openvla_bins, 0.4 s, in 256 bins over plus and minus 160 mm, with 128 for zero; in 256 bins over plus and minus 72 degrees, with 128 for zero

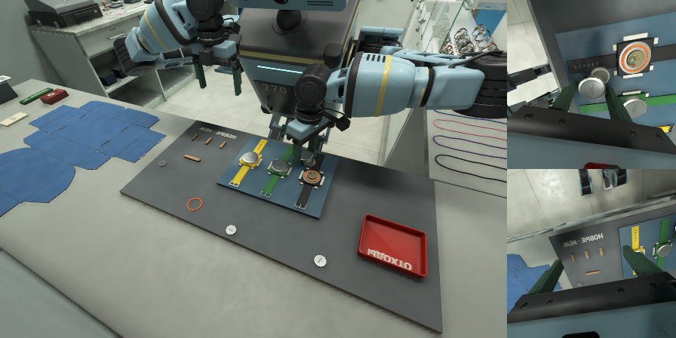R -98 -239 680, 5 70 71, 89 29 -35, 110. L 145 -43 666, 6 70 71, -74 51 -44, 55. Base. Camera 493, -5 -70 -71

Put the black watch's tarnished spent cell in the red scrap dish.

128 128 128 128 128 128 255 130 133 95 128 128 128 80 128 128 128
